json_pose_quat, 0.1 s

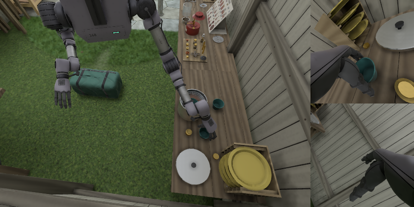R 284 -303 1094, 52 -19 -83, 84 26 47, 96, tips 15 -12 123, 26 105 124, 5 106 125, -16 106 122, -40 102 103. L 540 529 878, 1 0 -100, -86 -50 0, 96, tips 15 10 124, 26 -103 125, 5 -104 125, -11 -40 66, -27 -38 60. Base. Camera 838 154 1867, -50 7 -86, 16 99 -2
{"right": {"position": [0.284, -0.303, 1.094], "rotation": [0.275, 0.600, 0.746, 0.093], "gripper": 0.096, "thumb": [0.015, -0.012, 0.123], "index": [0.026, 0.105, 0.124], "middle": [0.005, 0.106, 0.125], "ring": [-0.016, 0.106, 0.122], "little": [-0.040, 0.102, 0.103]}, "left": {"position": [0.540, 0.529, 0.878], "rotation": [0.000, -0.867, 0.498, -0.003], "gripper": 0.096, "thumb": [0.015, 0.010, 0.124], "index": [0.026, -0.103, 0.125], "middle": [0.005, -0.104, 0.125], "ring": [-0.011, -0.040, 0.066], "little": [-0.027, -0.038, 0.060]}, "base": [0.000, 0.000, 0.000]}

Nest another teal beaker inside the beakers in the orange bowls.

{"left": {"gripper": 0.082, "thumb": [0.015, 0.000, 0.125], "index": [0.025, -0.094, 0.125], "middle": [0.005, -0.096, 0.125], "ring": [-0.012, -0.040, 0.065], "little": [-0.027, -0.038, 0.059]}}
